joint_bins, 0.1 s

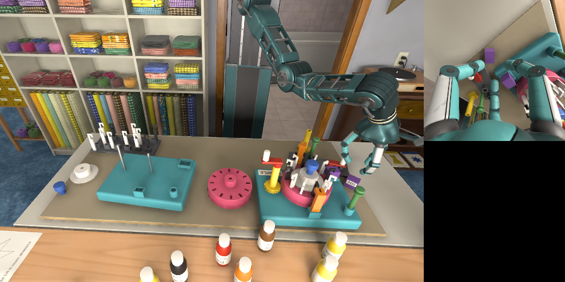R joints -36 50 60 40 -102 106, 490 377 114, 3 0 -100, 51 -86 2, 43, tips 0 -30 152, 26 15 153, -26 15 153. Torso joints 707. Base. Camera 1066 59 559, -79 -17 -59, -21 98 0

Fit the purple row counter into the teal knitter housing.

127 126 124 128 133 125 74 128 128 128 128 128 128 128 128 128 128 128 128 128
